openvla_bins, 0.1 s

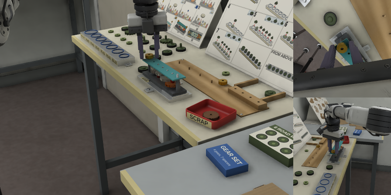R 8 -130 1270, 6 90 43, 100 -7 1, 34. Camera 508, -6 -90 -43

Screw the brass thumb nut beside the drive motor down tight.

128 128 128 126 90 110 78
